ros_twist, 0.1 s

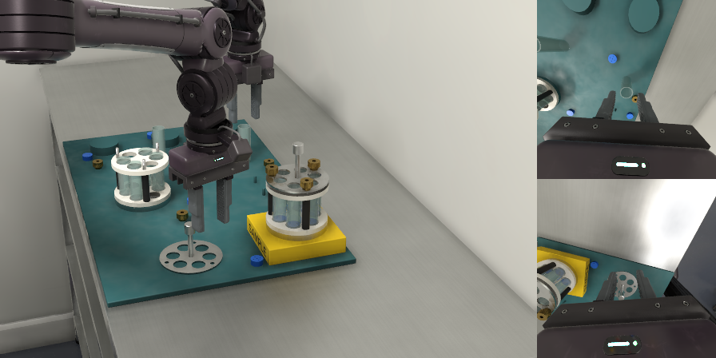R 450 -334 132, -1 0 -100, -94 -34 1, 35. L 635 92 114, 0 0 -100, 99 16 0, 39. Base. Camera 173 -1420 748, 29 85 -44, 95 -32 0

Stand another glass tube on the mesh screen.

right_twist: {linear: {x: 0.000, y: 0.000, z: 0.000}, angular: {x: 0.00, y: 0.00, z: 0.00}}
right_gripper: {position: 0.035}
left_twist: {linear: {x: 0.000, y: 0.002, z: -0.047}, angular: {x: 0.00, y: 0.00, z: 0.00}}
left_gripper: {position: 0.039}
cmd_vel: {linear: {x: 0.000, y: 0.000}, angular: {z: 0.00}}
